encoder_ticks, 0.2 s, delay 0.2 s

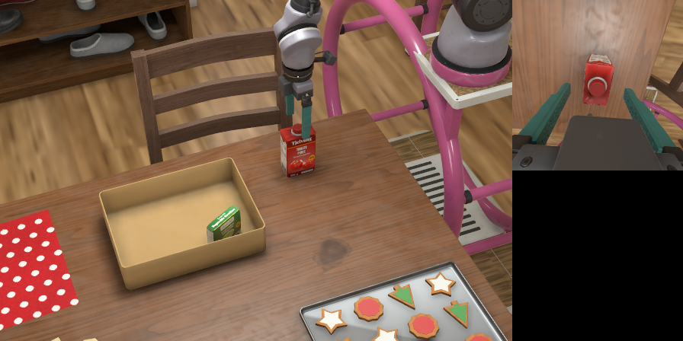R joints 101 35 5 132 -15 15 -2, 169 -500 153, 0 0 -100, -100 -4 0, 80. Camera 1558 -1057 1454, -68 22 -70, 34 94 -3
3199,2446,2100,3552,1874,2222,2022,80

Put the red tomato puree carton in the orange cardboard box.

3175,2528,2072,3539,1891,2141,2053,80
